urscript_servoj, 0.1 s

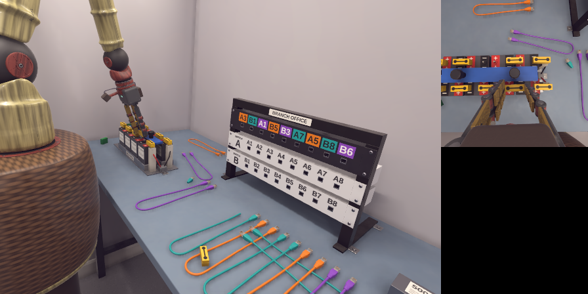R joints -20 18 5 141 92 -8 -65, 449 112 149, 31 -4 -95, -15 -99 -1, 46. Torso joints 316. Base. Camera -89 -748 440, 73 60 -33, 65 -75 9
servoj([-0.3486, 0.3063, 0.0798, 2.4614, 1.6135, -0.1399, -1.1337])
rq_move(166)
set_torso([0.316])
set_base([0.000, 0.000, 0.0000])

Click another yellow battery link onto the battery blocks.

servoj([-0.3529, 0.3145, 0.0874, 2.4537, 1.6089, -0.1480, -1.1269])
rq_move(191)
